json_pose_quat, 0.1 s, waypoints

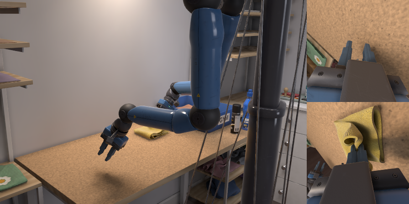R 469 -360 58, 30 56 -77, -40 -67 -63, 5. L 472 161 72, 50 0 -86, -86 1 -50, 29. Base. Camera -192 1171 615, 39 -88 -26, -91 -41 1
{"right": {"position": [0.469, -0.360, 0.058], "rotation": [0.327, -0.909, 0.245, -0.077], "gripper": 0.005}, "left": {"position": [0.472, 0.161, 0.072], "rotation": [0.185, -0.678, 0.687, -0.184], "gripper": 0.029}, "base": [0.000, 0.000, 0.000]}

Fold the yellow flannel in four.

{"right": {"position": [0.466, -0.364, 0.050], "rotation": [0.325, -0.909, 0.248, -0.076]}, "left": {"position": [0.473, 0.162, 0.071], "rotation": [0.186, -0.678, 0.687, -0.186]}}
